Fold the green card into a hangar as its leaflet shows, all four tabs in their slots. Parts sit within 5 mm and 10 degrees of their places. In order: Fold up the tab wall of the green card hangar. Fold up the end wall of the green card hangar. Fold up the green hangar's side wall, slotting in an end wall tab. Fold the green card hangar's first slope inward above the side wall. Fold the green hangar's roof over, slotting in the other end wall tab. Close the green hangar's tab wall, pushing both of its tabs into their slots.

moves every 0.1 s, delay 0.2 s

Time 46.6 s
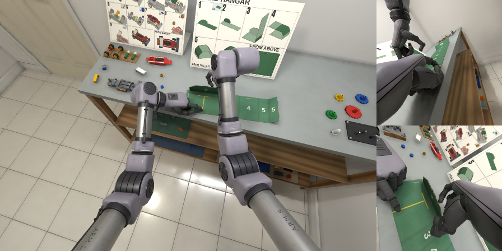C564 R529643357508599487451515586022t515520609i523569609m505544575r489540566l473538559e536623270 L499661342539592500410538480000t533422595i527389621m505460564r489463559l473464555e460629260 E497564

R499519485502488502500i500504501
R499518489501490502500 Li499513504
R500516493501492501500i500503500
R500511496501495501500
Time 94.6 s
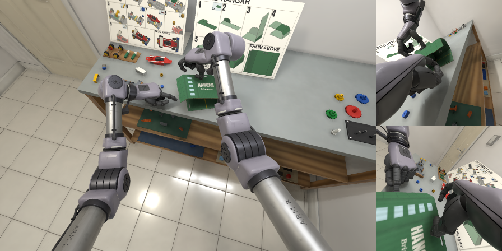C564 R502634374487599507417485554024t516519608i523573610m505544575r489540566l473538559e535605282 L469652348536593505413536466000t533422595i526390622m505460564r489463559l473464555e441629262 E497564

R499508500t499500500 L500469498
R499507499 L501479498
R499505499 L501489499
R499504500
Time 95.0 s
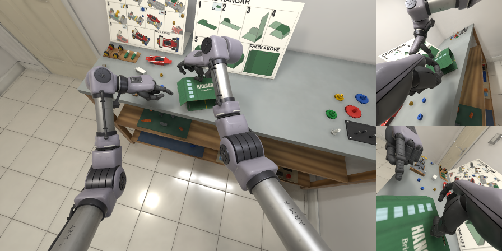C564 R502637374488599508417486554024t515519608i523573610m505544575r489540566l473538559e534607281 L467639347536593505413536466000t533422595i526390622m505460564r489463559l473464555e440627263 E497564

hold
R500501500 L500500500500499500500
hold
Rt501500500 L500500500500500500500
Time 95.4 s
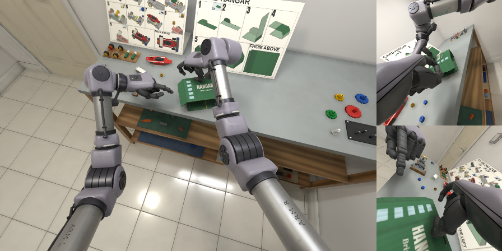C564 R501638374488599508417486554024t515519608i523573610m505544575r489540566l473538559e534607281 L468638347536593505413536466000t533422595i526390622m505460564r489463559l473464555e440627264 E497564

hold
L500501501
R500502500 L504503503
L510505506
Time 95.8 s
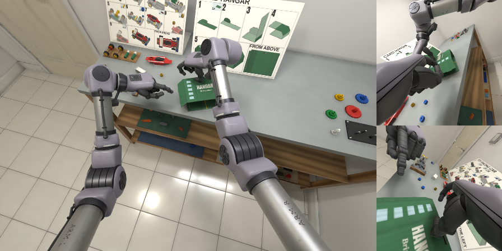C564 R501638374488599508417486554024t516519608i523573610m505544575r489540566l473538559e534607281 L468638347536593505413536465000t533422595i526390622m505460564r489463559l473464555e440627264 E497564

R500503500 L516507511
L519510513
L518511511
R499503499t500501501 L513510507
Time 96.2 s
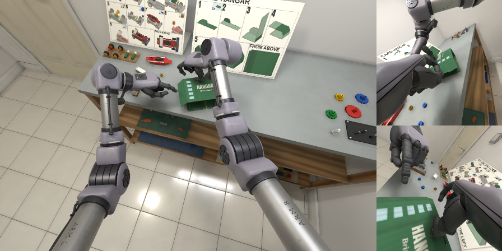C564 R502638374488599508417486554024t516519608i523573610m505544575r489540566l473538559e534607281 L474642352537593505413536465000t533422595i526390622m505460564r489463559l473464555e444624266 E497564

L509510503
L505510501
L504511500
Rt499502501 L504512500500499500500
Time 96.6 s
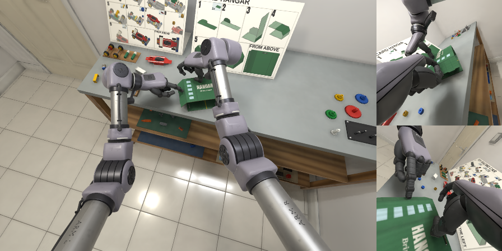C564 R502638374488599508417486554024t516519608i523573610m505544575r489540566l473538559e534607281 L478645354536593505413536465000t533422595i526390622m505460564r489463559l473464555e447623267 E497564

L505512500
Rt500502501 L505512500i500499499
L505511500
L505509500
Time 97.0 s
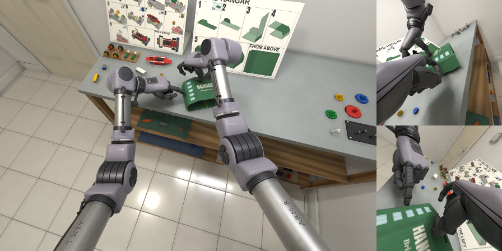C564 R502638374488599508417486554023t515521608i523573610m505544575r489540566l473538559e534607281 L480651354537593505414536465000t533422595i526390622m505460564r489463559l473464555e449624266 E497564

Rt501501501 L505507500
L505505500
L503503500
L502501500
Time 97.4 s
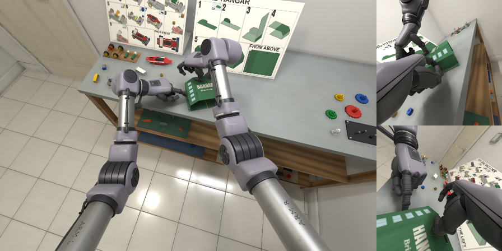C564 R502638374488599508417486554023t515521608i523573610m505544575r489540566l473538559e534607281 L482654354537593505414536465000t533422595i526391621m505460564r489463559l473464555e450624266 E497564

Li500499500
Rt502500501
hold
Li500497499
hold
Rt502500500 L500500498500499500500i500496499
L499499497500497500500
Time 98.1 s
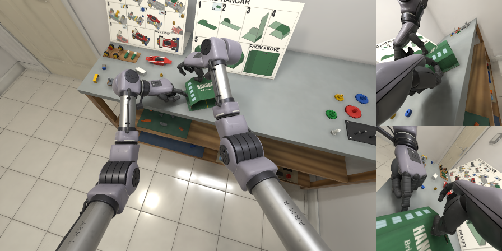C564 R502638374488599508417486554022t515521608i523573610m505544575r489540566l473538559e534606281 L483654354537593505414536465000t533422595i526392622m505460564r489463559l473464555e450624266 E497564

L499496498500496500500i500496499
L499494500500496500500
L499492503i501496498
L499491506
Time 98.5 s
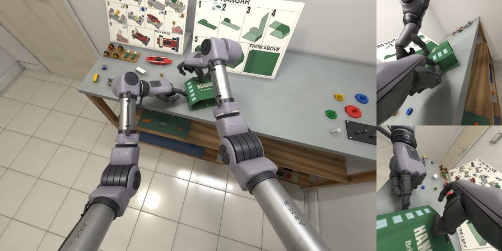C564 R501638374488599508417486554022t516522607i523573610m505544575r489540566l473538559e534606281 L482653354536593507415536461000t533422595i526391622m505460564r489463559l473464555e451626265 E497564

L500490508
L502492508i501494498
L504492508
L505495507i501495498
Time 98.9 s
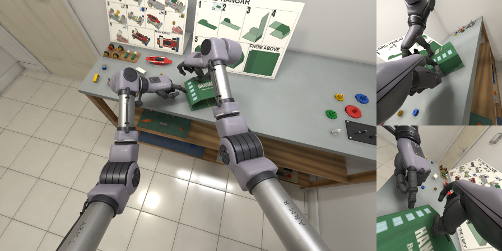C564 R501639374488599508417486554022t516522607i523573610m505544575r489540566l473538559e534607281 L482649356536593507416536460000t533422595i526392622m505460564r489463559l473464555e451624266 E497564

Rt500500501 L504496505i501496498
L503497504
Rt500501500 Li500498499
hold
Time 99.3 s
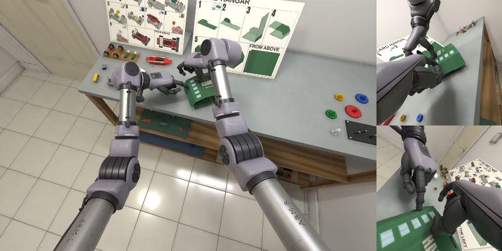C564 R501639374488599508417486554022t517521608i523573610m505544575r489540566l473538559e534607281 L484647359536593507416536460000t533422595i527387620m505460564r489463559l473464555e451621269 E497564

Li500500499
Li500501500
R500500500 Li500502501
R500498500 L499500499i500502501
R501495500t500501500 L497499499500499500500i500502501
R504492501500501501500t499500500 L495500499500498500500
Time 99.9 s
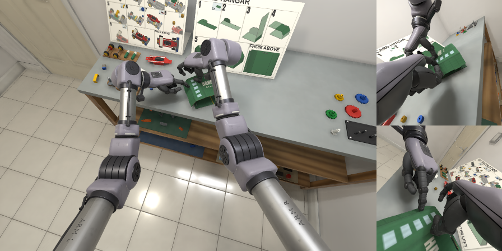C564 R501639374488599508417486554022t516522608i523573610m505544575r489540566l473538559e534607281 L484647359536593508416536460000t533422595i527388620m505460564r489463559l473464555e451620269 E497564

R510490504499503501500t499498501 L494501500500497500500
R519492507499505502500t499497501 L495502501500496500500
R526495509498507503500 L497503501500496500500
R531498510498508504500
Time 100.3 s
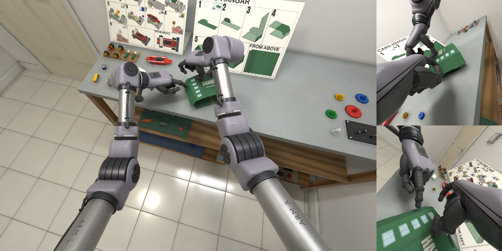C564 R504635375487599507419485556022t516521608i523573610m505544575r489540566l473538559e537606282 L482647359536593509417536457000t533422595i527389621m505460564r489463559l473464555e451622268 E497564

R533498511498508504500
R533498511498509504500 L500500501
R531498511499509504500
R529501510499508504500
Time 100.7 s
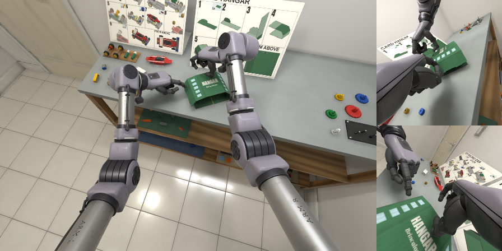C564 R516634379483598506426483565024t515520609i523573610m505544575r489540566l473538559e543606283 L481647359536593510418536455000t533422595i527389621m505460564r489463559l473464555e451623267 E497564

R527504509498507503500
R518508506499505502500
R509512503
R503514501500501500500
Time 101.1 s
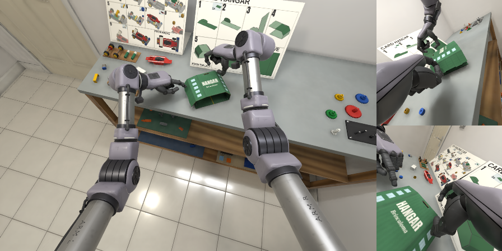C564 R528635383478597506435481574024t515520609i523573610m505544575r489540566l473538559e551604285 L481647360536593510418536455000t533422595i527389621m505460564r489463559l473464555e451623268 E497564

R500512500
R499508500
R500505500
R500502500
